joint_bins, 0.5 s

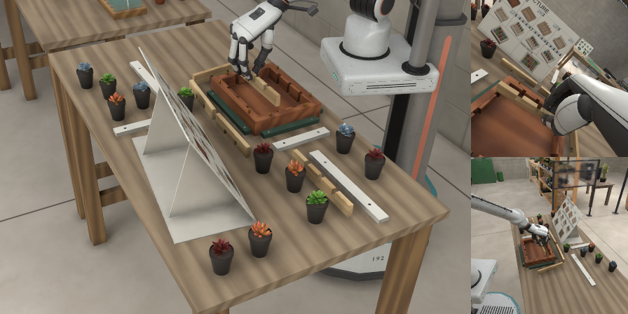R joints -33 -6 130 -34 20 32, 498 272 101, 7 2 -100, 93 36 7, 5, tips 22 52 176, 34 78 178, 9 79 177, -14 60 79, -31 59 73. Torso joints 457. Base. Camera 750 1746 914, -11 -79 -60, -99 13 1

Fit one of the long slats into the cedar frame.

126 133 128 116 128 144 0 128 128 128 128 128 128 128 128 128 128 128 128 128 128 128 128 128 128 128
